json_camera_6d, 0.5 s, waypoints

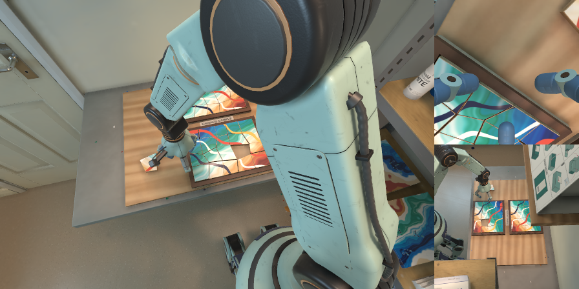R -115 44 681, 0 49 87, -38 -81 45, 61, tips 0 -38 140, 33 19 140, -33 19 140. Base. Camera 685, 0 -49 -87
{"arm": {"position": [-0.115, 0.044, 0.681], "rotation": [-0.923, 0.337, -0.184, -0.384, -0.807, 0.449], "gripper": 0.061, "thumb": [0.000, -0.038, 0.140], "index": [0.033, 0.019, 0.140], "middle": [-0.033, 0.019, 0.140]}, "base": [0.000, 0.000, 0.000]}

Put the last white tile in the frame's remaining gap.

{"arm": {"position": [-0.226, 0.065, 0.688], "rotation": [-0.927, 0.329, -0.180, -0.375, -0.810, 0.450], "gripper": 0.060, "thumb": [0.000, -0.038, 0.141], "index": [0.033, 0.019, 0.140], "middle": [-0.033, 0.019, 0.140]}, "base": [0.000, 0.000, 0.000]}
